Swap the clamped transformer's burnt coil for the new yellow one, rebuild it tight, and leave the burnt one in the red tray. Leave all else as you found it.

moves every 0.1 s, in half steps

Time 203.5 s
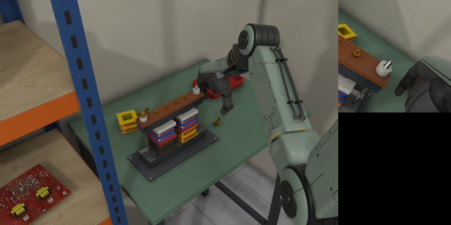C538 R521634437500600501448499586044t519512646i520598647m508553589r487548580e550607333

R482404477i500503501
R476408470498498499500
R468418458498496499500t500499500
R459432443498496499500
R450446433498494499500
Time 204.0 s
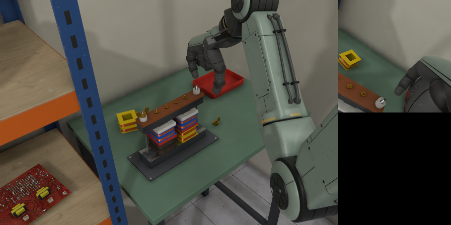C538 R513611427500600501446500584045t519512647i519601648m508553589r487548580e547605336

R443462426497492501500
R440476422497494501500
R440484420497494501500
R441486419497494501500
R443488424498494499500
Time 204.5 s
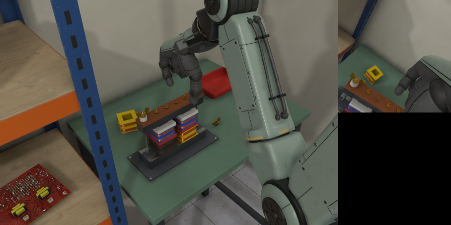C538 R497604405500600500442500581046t519512647i519601648m508553589r487548580e543608328

R450492433500494500500
R458508445499494502500
R468528458497496501500
R479538472
R487540484
